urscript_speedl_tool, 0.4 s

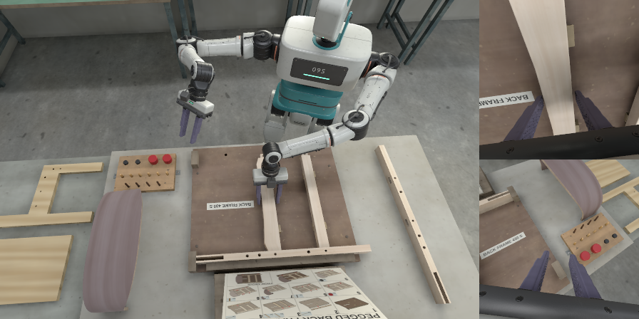R -199 853 563, -29 86 -41, -81 0 59, 43. L 116 1060 383, 2 94 -34, 100 0 6, 68. Base. Camera 1911, 0 88 48, 100 0 0

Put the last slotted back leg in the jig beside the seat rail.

speedl(in_tool([0.000, 0.000, 0.000, 0.00, 0.00, 0.00]), a=5) # right
rq_move(170) # right
speedl(in_tool([-0.027, 0.013, -0.071, 0.00, 0.00, 0.00]), a=5) # left
rq_move(120) # left
set_base([0.000, 0.000, 0.000])
